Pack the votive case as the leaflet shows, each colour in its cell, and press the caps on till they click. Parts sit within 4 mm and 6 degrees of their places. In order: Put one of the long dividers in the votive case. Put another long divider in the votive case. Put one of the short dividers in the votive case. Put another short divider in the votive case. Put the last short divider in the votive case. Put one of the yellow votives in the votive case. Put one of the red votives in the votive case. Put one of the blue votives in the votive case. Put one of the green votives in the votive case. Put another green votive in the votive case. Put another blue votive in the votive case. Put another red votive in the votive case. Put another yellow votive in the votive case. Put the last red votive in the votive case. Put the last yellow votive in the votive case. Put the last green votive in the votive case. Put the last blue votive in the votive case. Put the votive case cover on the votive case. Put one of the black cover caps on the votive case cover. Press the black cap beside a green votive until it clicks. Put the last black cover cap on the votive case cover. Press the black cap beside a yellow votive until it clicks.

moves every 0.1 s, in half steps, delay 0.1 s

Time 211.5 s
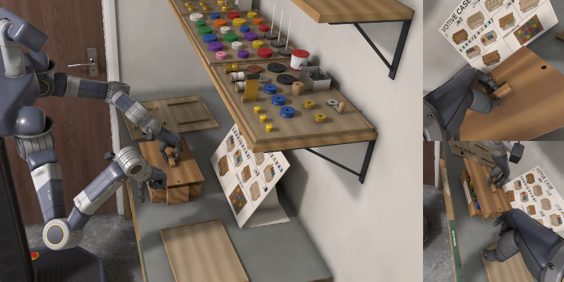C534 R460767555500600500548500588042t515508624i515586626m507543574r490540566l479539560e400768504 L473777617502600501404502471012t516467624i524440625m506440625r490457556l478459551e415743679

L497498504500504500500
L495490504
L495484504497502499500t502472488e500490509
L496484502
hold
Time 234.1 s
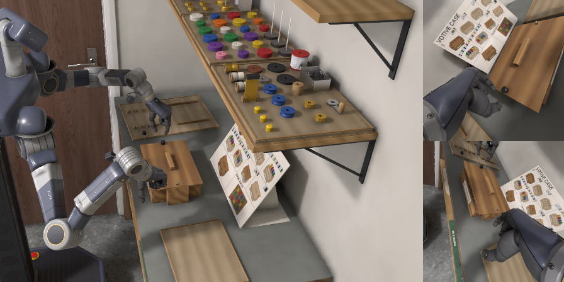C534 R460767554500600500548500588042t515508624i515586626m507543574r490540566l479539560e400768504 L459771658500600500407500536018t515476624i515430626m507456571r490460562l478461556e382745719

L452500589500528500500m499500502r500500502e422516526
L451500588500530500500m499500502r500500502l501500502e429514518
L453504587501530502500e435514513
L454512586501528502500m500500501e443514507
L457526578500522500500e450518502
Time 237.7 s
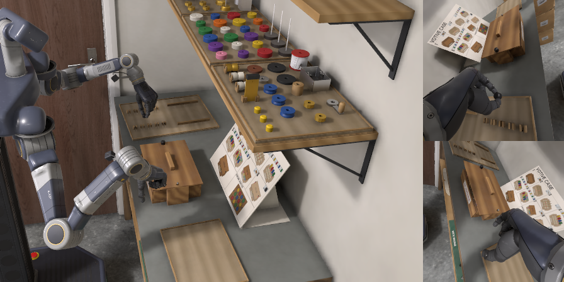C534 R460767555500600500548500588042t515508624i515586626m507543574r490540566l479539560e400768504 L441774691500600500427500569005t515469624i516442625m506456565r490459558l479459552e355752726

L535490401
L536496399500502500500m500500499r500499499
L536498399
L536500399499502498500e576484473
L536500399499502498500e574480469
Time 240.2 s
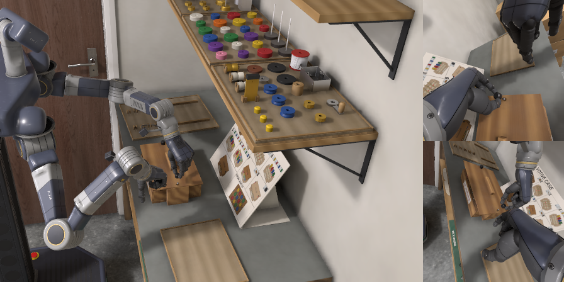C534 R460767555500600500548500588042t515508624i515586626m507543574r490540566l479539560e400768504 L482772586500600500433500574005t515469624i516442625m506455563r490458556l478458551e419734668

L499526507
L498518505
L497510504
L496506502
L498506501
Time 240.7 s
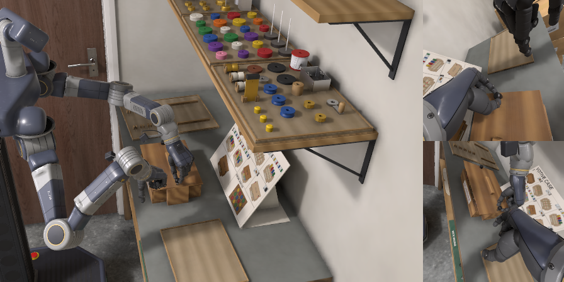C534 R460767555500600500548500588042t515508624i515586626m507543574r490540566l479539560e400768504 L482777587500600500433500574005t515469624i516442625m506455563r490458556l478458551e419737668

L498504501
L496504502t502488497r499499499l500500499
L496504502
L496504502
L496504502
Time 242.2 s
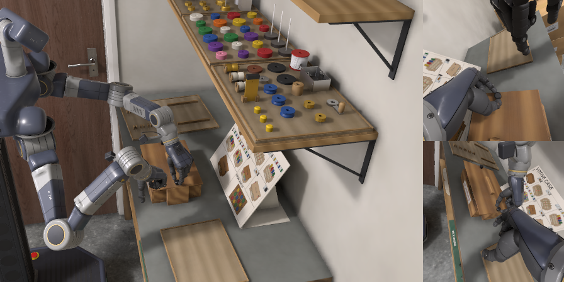C534 R460767555500600500548500588042t515508624i515586626m507543574r490540566l479539560e400768504 L482778587500600500433500574010t516471624i516438626m506455563r489457556l478458551e419738668

L498494501m500501505r500501504l501501504
Li500499500m500501507r501503504l501502504
Lm500500505r500501505l501501504
Lt499496500i499504500m500500506r500501506l500501505
Li500504500r500499504
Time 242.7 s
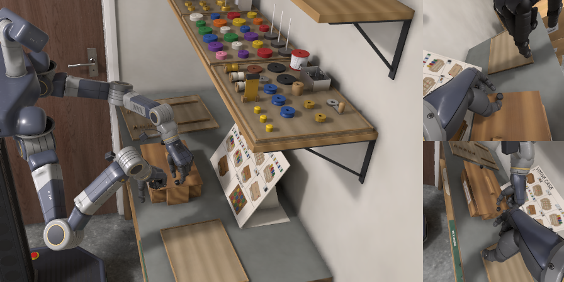C534 R460767555500600500548500588042t515508624i515586626m507543574r490540566l479539560e400768504 L482776587500600500433500574014t516473624i515432625m506457571r490461562l479461556e419737668

Lt499496500i500504500
Lt500496500i500505500
Li500505500
Lt500497500i500505500
Lt500496500i501505500
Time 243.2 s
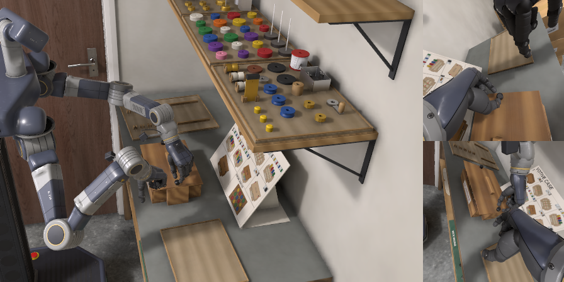C534 R460767555500600500548500588042t515508624i515586626m507543574r490540566l479539560e400768504 L482776587500600500433500574004t515467624i515439626m506456574r490460566l478461560e419737668

Li501505500
Lt500496500i501505500
Lt500496500i500505500
Lt500496500i500505500
Lt500496500
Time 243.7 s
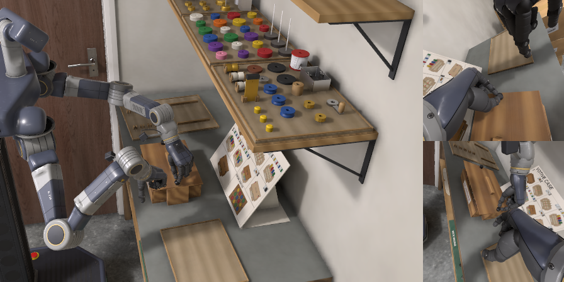C534 R460767555500600500548500588042t515508624i515586626m507543574r490540566l479539560e400768504 L482776587500600500433500574000t515463624i516445626m506456574r490460566l478461560e419737668

L496500502t500496500
L496506502t500497499i501506498
L496512502t502484494i504519493m500500498r500500498l501499498
L497516504t503472486i506530484m500500497r500500497e500500500
L497522504t504468483i507533481m500500497l501499497
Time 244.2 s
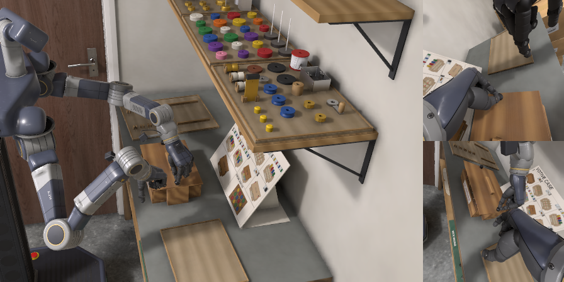C534 R460767555500600500548500588042t515508624i515586626m507543574r490540566l479539560e400768504 L482777587501600500433501574000t515460624i517449626m506456574r490460566l478461559e419737668

L496526502t504472487i506527486m500500497r500500497
L496532502t503477491i504521490m500500497r500500497l500500498
Lt502483493i503516493m500500497r500500497l500500498
Lt502488496i502509496m500500497r500499498l500500498
Lt502492498i501506498m500500499
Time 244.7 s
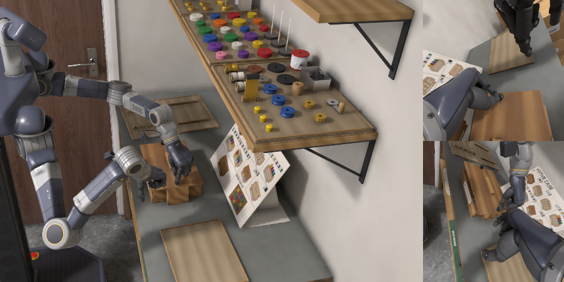C534 R459767555500600500548500588042t515508624i515586626m507543574r490540566l479539560e400767504 L482777587501600499433502574000t514461625i517452625m506456569r490460561l479460556e419737669

Lm500500501r500499501l500500501
L492528502t501491497
L492514502t501496498i500500499m500500503r500500502
L494500501t501505500i498488502m500500504r500501503l501501502
Lt501512500i498482502m500500505r500502503l501501503
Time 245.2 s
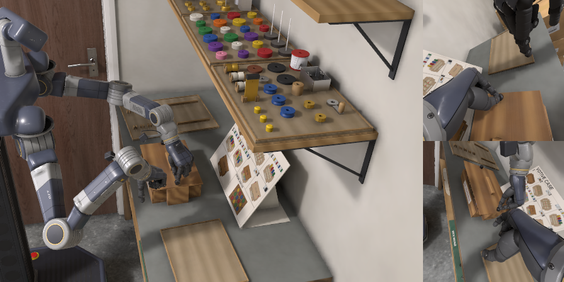C534 R460767555500600500548500588042t515508624i515586626m507543574r490540566l479539560e400767504 L482777587501600499433501574000t514461624i517451625m506456569r490459561l479460556e419737669

L495506503i499485500r500501503
L495512504t500508500i499485498l500500502
L497514504i500494499
L496510502i499497500r500500501
hold
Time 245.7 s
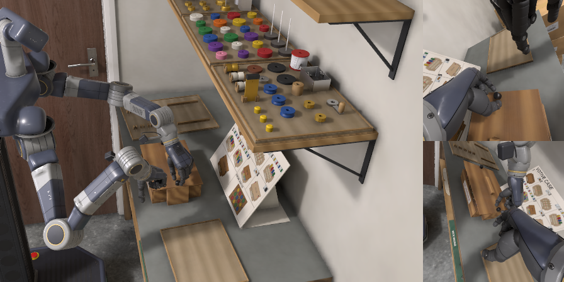C534 R460767555500600500548500588042t515508624i515586626m507543574r490540566l479539560e400767504 L482779587500600500433500574014t515473625i515432625m506456574r490460565l479461559e418738669

hold
hold
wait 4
L496498502t500494500i500505500
hold
Lt500494500i500506500
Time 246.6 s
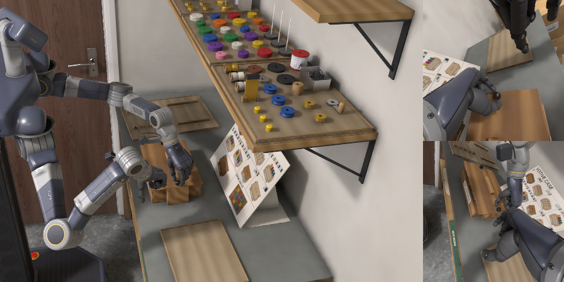C534 R460767555500600500548500588042t515508624i515586626m507543574r490540566l479539560e400767504 L482780587500600500433500574011t515471625i515434626m506456574r490460566l479461559e418738669

Lt500495500i501506500
Lt500495500i500502500
Lt500498499i500503499
Lt501494498i501508498m500500498r500499499l500500499
Lt501492497i502510497m500500497r500500497l500500497
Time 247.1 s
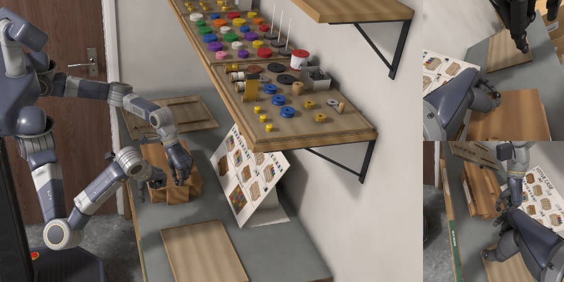C534 R460767555500600500548500588042t515508624i515586626m507543574r490540566l479539560e400767504 L482780587500600500433500574005t515467625i515437626m506456574r490460566l479461559e418738669

L498498501l501500497
L496494502t501491497i502510497m500500497r500500497
L496492502m500500497r500500497l501499497
Lm500500497
Li501510497m500500497r500500497
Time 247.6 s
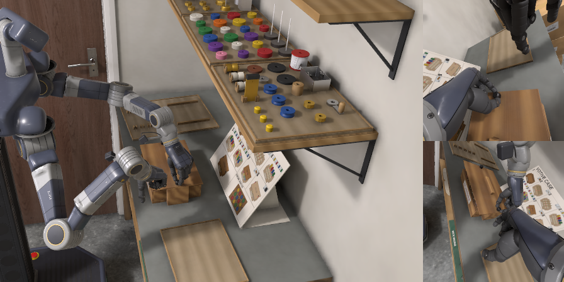C534 R460767554500600500548500588042t515508624i515586626m507543574r490540566l479539560e400767504 L482779587500600500433500574004t515466624i516438626m507456570r491460561l479460555e418738669

Lt501491498m500500497r499500497l500500498
hold
Lm500500497r500499498l500500498
hold
L496502502
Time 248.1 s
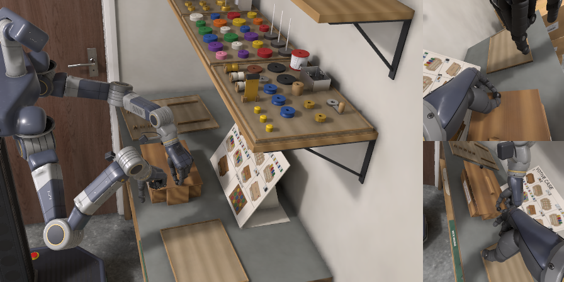C534 R460767555500600500548500588042t515508624i515586626m507543574r490540566l479539560e400767504 L482779587500600500433500574004t515467624i516439626m507456565r490460558l479460552e418738669

L496504502m500499498r499499499l500499499
hold
hold
Lt502491497r500499499l500499499
hold
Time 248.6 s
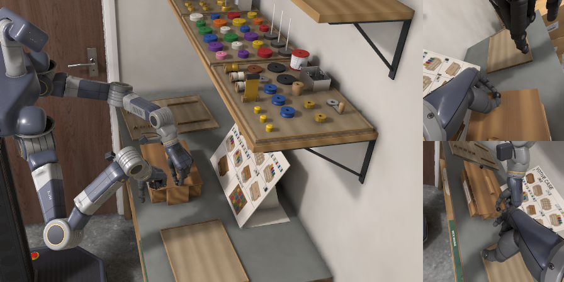C534 R460767555500600500548500588042t515508624i515586626m507543574r490540566l479539560e400767504 L482780587500600500433500574005t515467624i516439626m507455563r490459557l478459551e418738669

hold
Lt501495499i501505499
Lt499500500i500501500l500501501
L496494502t500502500i500499500r500501501
L498488501t500503500i500498500
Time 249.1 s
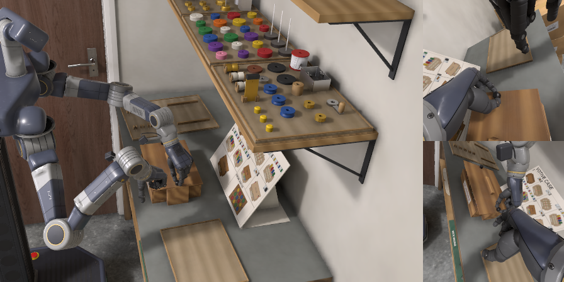C534 R460767555500600500548500588042t515508624i515586626m507543574r490540566l479539560e400767504 L482780587500600500433500574006t515467624i516437626m507455563r490458556l478459551e418738669

L498482501t500504500i500497499
L496480502t500505500i500495499m500500502r500500502l501500502
L496484502i499497500m500501506r500501504l500500503
Lm500502507l500501503
Lm500501508r500501506l501501505
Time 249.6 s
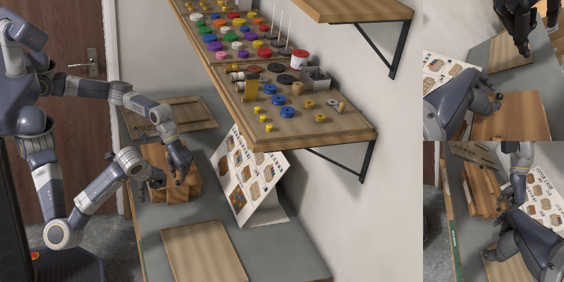C534 R460767555500600500548500588042t515508624i515586626m507543574r490540566l479539560e400767504 L482776587500600500433500574014t515473624i515432625m507456567r490460560l478459554e419737669

hold
Lt500495500i500506500m499500504r500500505l501501504
Li500507500
Lt500495500i501507500
Lt500496500i501507500
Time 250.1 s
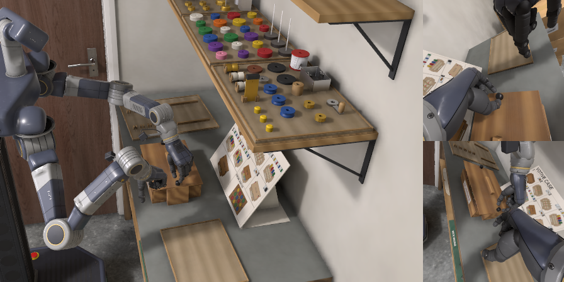C534 R460767555500600500548500588042t515508624i515586626m507543574r490540566l479539560e400767504 L482776587500600500433500574007t515469624i515438626m506457574r490460566l479461559e419737669

Lt500496500i501507500
Lt500496500i501507500
Lt500496500i501507499
Lt500496500
L498500501t500495500
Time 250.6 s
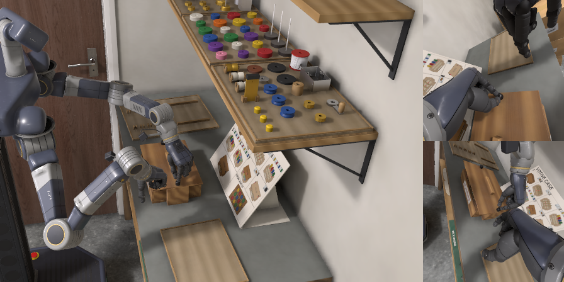C534 R460767555500600500548500588042t515508624i515586626m507543574r490540566l479539560e400767504 L482776587500600500433500574000t515464624i517448626m506457574r490460566l479461559e419737669

L498506501t500495500
L496510502t500495500
L497514504t500492497i501508497m500500499r500500499
L497518504t501493497m500500498r500499498l500499499
L497524504l500499498
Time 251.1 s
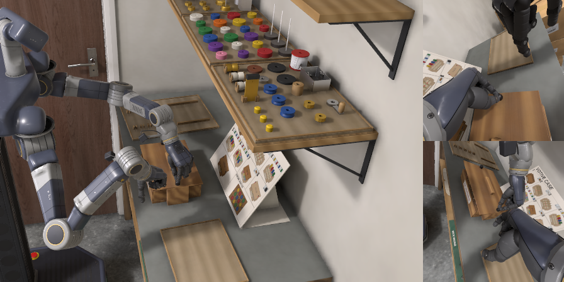C534 R459767554500600500548500588042t515508624i515586626m507543574r490540566l479539560e400767504 L482777586501600499433501574000t515459624i517449625m506457573r490460566l479461559e418738669

L496528506m500500498r500499498
L497530508504500503500r500500498
hold
Lm500500499l500500499
hold
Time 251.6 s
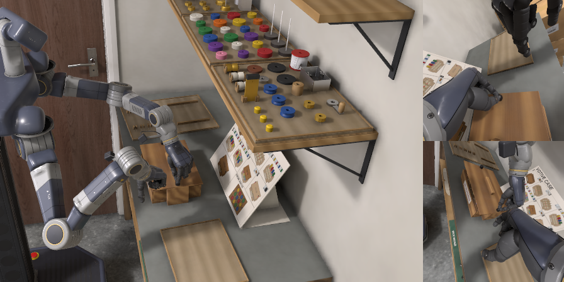C534 R459767554500600500548500588042t515508624i515586626m507543574r490540566l479539560e400767504 L482777586501600499433502575000t515460624i517449625m506457571r490459563l479460557e418738668

L497524508
L497510508t501499499i501502499m500500501r500500501l500500501e501496502
L497496508t500507500i499492500m500500502r500500502e503490501
L496496506t500513501i498485500m500500503l501501502e501494502
L495500504t500513501i498484500r500500502l500500502
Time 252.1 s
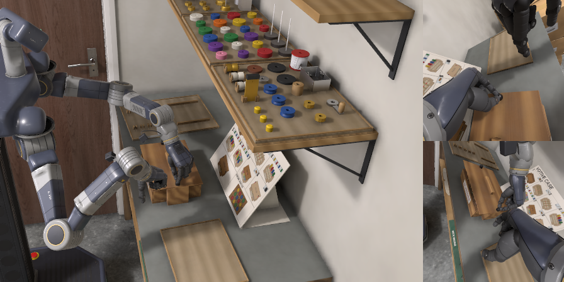C534 R460768554500600500548500588042t515508624i515586626m507543574r490540566l479539560e400768504 L482777587500600500433500575000t515463624i517446625m506457572r490460564l478460558e419737668

L495508503i499489500
L496514502i499496500l500500501
L498512501i500499500
hold
hold
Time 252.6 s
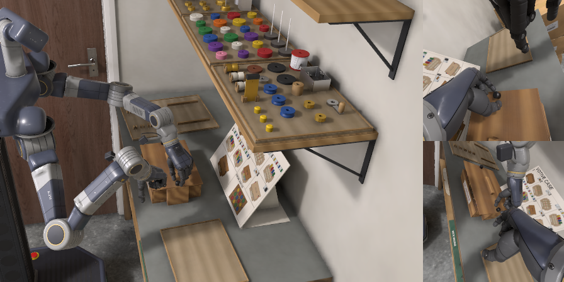C534 R460767555500600500548500588042t515508624i515586626m507543574r490540566l479539560e400767504 L482780587500600500433500574014t515474625i515432625m506457574r490460566l479461560e418738669

hold
Lt500494500i500503500
Li500504500
Lt500494500i500504500
Lt500495500i500504500
Lt500495500i500504500
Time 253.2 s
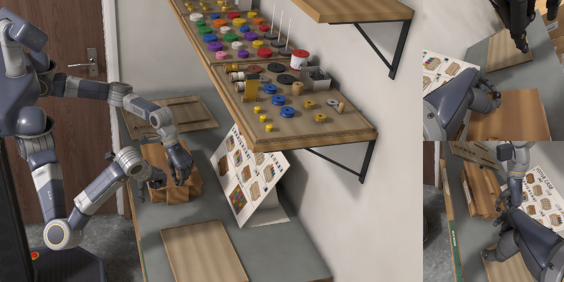C534 R460767555500600500548500588042t515508624i515586626m507543574r490540566l479539560e400767504 L482780587500600500433500574007t515468625i516436625m506457574r490460566l479461560e418738669

Lt500499500i500501500
Lt500496498i500504498l500500499
Lt501491497i501509497m500500497r500500497l501500497
hold
L496496502i501508498m500500497r500500497
L496494502m500500497r500500497l501500498
Lm500500497l500500498
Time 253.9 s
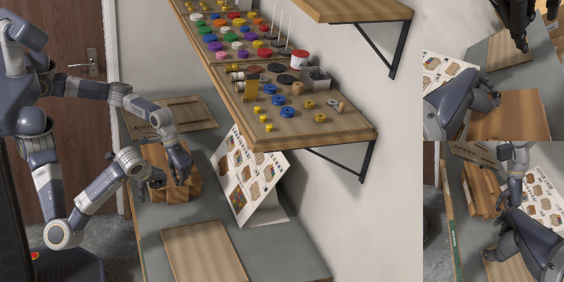C534 R460767555500600500548500588042t515508624i515586626m507543574r490540566l479539560e400767504 L482780587500600500433500574004t515466624i515438625m506456571r490460563l479461557e418738669

Lm500500497r500500497l500500498
Lm500500497r500500497l500500498
hold
Lt500494498i501506498m500500498l500500499
Lt500498499i500502499m500500501r500500501
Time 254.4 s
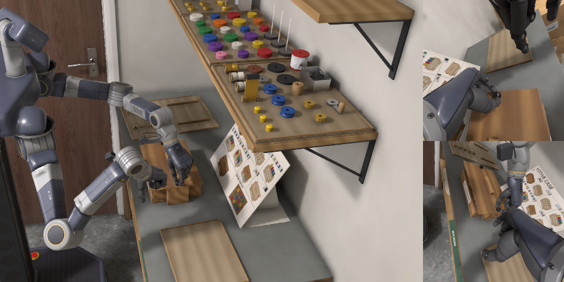C534 R460767555500600500548500588042t515508624i515586626m507543574r490540566l479539560e400767504 L482780587500600500433500574004t515466624i515437625m506456566r491460559l479461553e418738669

L496496502500498500500t500501500i500499500l500500501
Lt500502500i500498500
L498492501500498500500t500503500i500497500
L498470501t500504500i500496500
L496448502t500513500i500488500m500500502r500500502l500500502
L496436502t500521500i500481500m500500505l500500504
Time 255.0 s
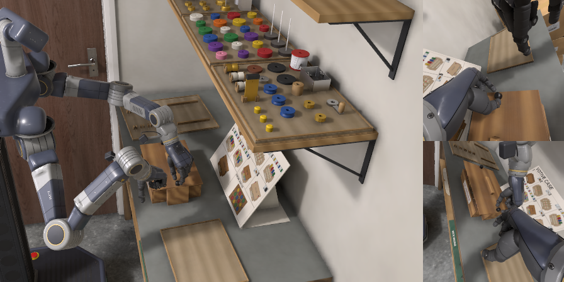C534 R460767555500600500548500588042t515508624i515586626m507543574r490540566l479539560e400767504 L482777587500600500432499573009t515469624i515434625m506456568r491460560l479461554e419737668

L495434504t500526500i500476500m500500505e506460499
L494436510i500484500m500500504r500500502
L489438519l500500502
L480446536r499500502
L470456558m500500501r499500502
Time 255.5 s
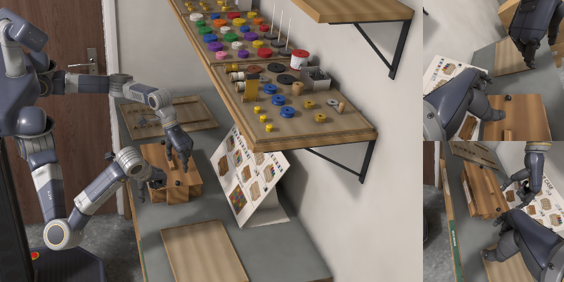C534 R460767554500600500548500588042t515508624i515586626m507543574r490540566l479539560e400767504 L481760589500600500432500573050t515497625i515408625m506456573r491460563l478461558e420728670

L460470579r500500502
L453484591500502500500r500500502e471512587
L452496594e464512588
L453502589500502500500
L470502554
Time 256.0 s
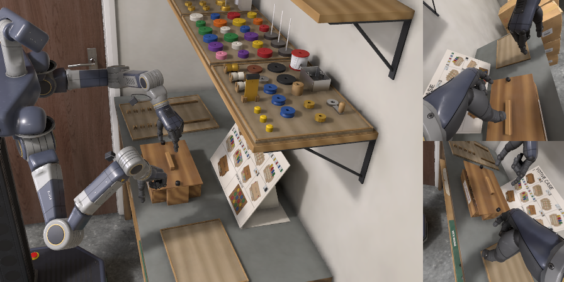C534 R460767555500600500548500588042t515508624i515586626m507543574r490540566l479539560e400768504 L470753609501600500433500574051t515498624i515408625m506456574r490460566l478461560e413729690

L489500519
hold
hold
hold
hold
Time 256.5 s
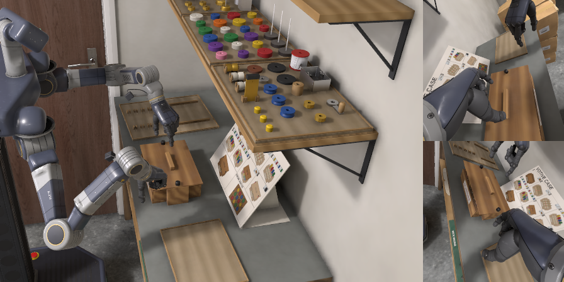C534 R460767554500600500548500588042t515508624i515586626m507543574r490540566l479539560e400768504 L467753616501600500433500574051t515498624i515408625m506456574r490460566l478461560e410731696

hold
hold
hold
hold
hold
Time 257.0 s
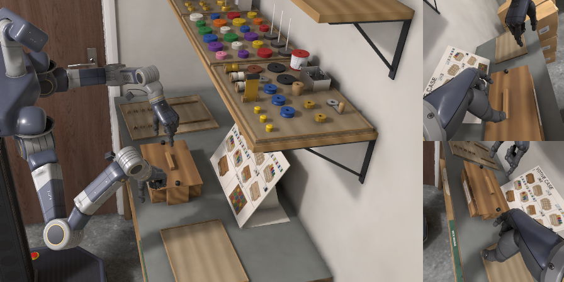C534 R460767555500600500548500588042t515508624i515586626m507543574r490540566l479539560e400768504 L467753616500600500433500574051t515498624i515408625m506456574r490460566l478461560e410730696

hold
hold
hold
hold
hold
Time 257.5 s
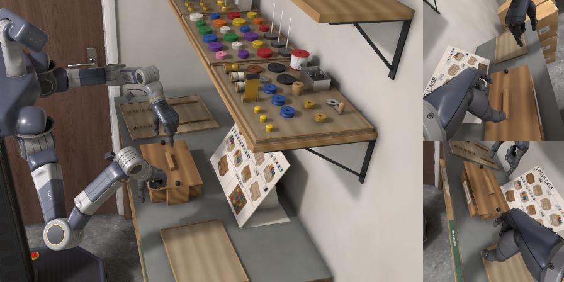C534 R460767555500600500548500588042t515508624i515586626m507543574r490540566l479539560e400768504 L467753616501600500433500574051t515498624i515408625m506456574r490460566l478461560e410730696

done
